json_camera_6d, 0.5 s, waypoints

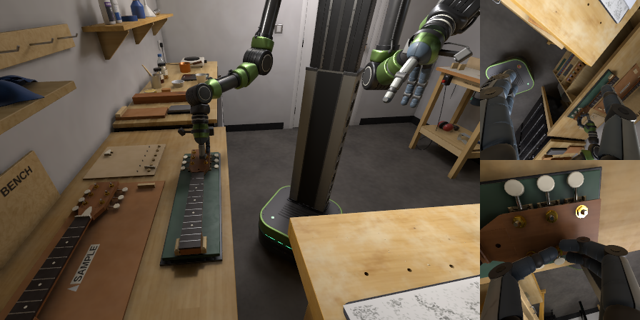R -140 -18 936, 2 74 67, -4 -67 74, 6, tips 0 -12 129, 12 8 128, -12 15 132. L 401 -152 588, -22 89 40, -78 8 -62, 126, tips 0 75 145, 12 -74 147, -12 -74 147. Base. Camera 557, -2 -83 -56
{"right": {"position": [-0.140, -0.018, 0.936], "rotation": [-0.999, 0.036, -0.017, -0.037, -0.674, 0.738], "gripper": 0.006, "thumb": [0.000, -0.012, 0.129], "index": [0.012, 0.008, 0.128], "middle": [-0.012, 0.015, 0.132]}, "left": {"position": [0.401, -0.152, 0.588], "rotation": [0.583, 0.446, -0.679, -0.782, 0.083, -0.617], "gripper": 0.126, "thumb": [0.000, 0.075, 0.145], "index": [0.012, -0.074, 0.147], "middle": [-0.012, -0.074, 0.147]}, "base": [0.000, 0.000, 0.000]}

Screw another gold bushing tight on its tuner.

{"right": {"position": [-0.136, -0.014, 0.929], "rotation": [-0.222, 0.547, -0.807, -0.968, -0.226, 0.114], "gripper": 0.011, "thumb": [0.000, -0.015, 0.129], "index": [0.012, 0.012, 0.129], "middle": [-0.012, 0.016, 0.132]}, "left": {"position": [0.400, -0.152, 0.588], "rotation": [0.582, 0.445, -0.680, -0.784, 0.086, -0.615], "gripper": 0.126, "thumb": [0.000, 0.075, 0.145], "index": [0.012, -0.074, 0.147], "middle": [-0.012, -0.074, 0.147]}, "base": [0.001, 0.000, 0.000]}
